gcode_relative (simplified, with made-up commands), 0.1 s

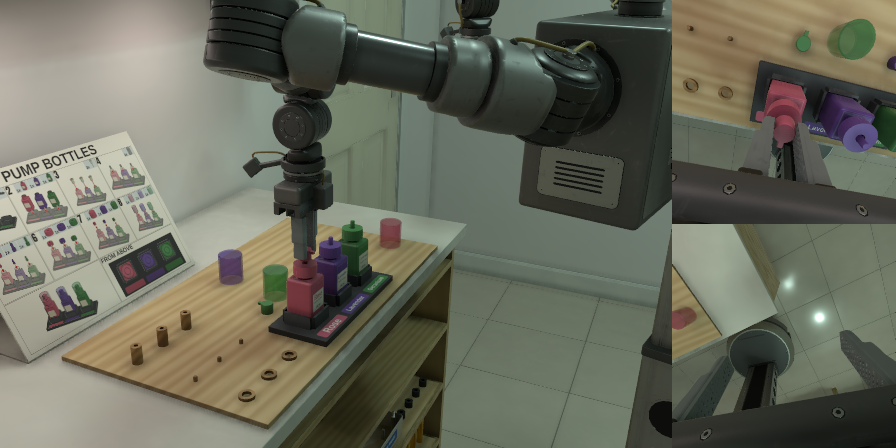R 489 -311 298, 0 0 -100, 0 -100 0, 110. L 418 338 151, 0 0 -100, 23 -97 0, 21. Base. Camera -285 1118 595, 59 -72 -36, -77 -63 0

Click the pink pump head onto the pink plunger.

T2 G91 G1 X0.0 Y0.0 Z0.0 A0.0 B0.0 C0.0 S33.9
